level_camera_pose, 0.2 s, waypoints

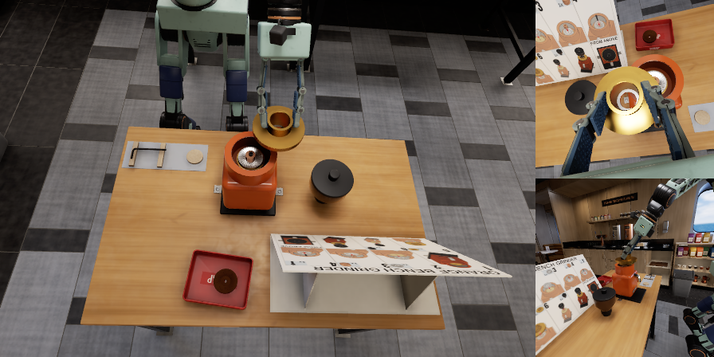R 70 568 445, 4 81 -58, -100 -1 -7, 55. Base. Camera 850, 7 89 46, 100 -8 0
R518642361504581442400499493055 B500500500

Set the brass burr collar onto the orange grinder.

R508642355503581441400499494043
